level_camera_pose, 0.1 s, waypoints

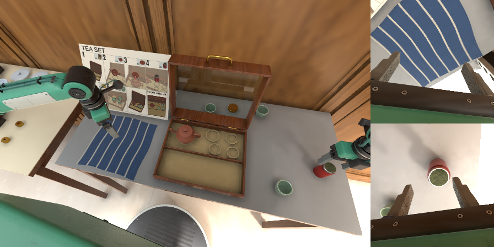R 515 606 197, -1 100 0, 98 1 -22, 70. L -296 543 340, 1 100 -1, 49 -1 -87, 110. Base. Camera 1507, -2 85 52, 100 2 0
R629651299499600500598501478070 L426636335501600499549499413110 B500500500

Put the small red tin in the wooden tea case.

R631652298499600499598501479070 B500501500
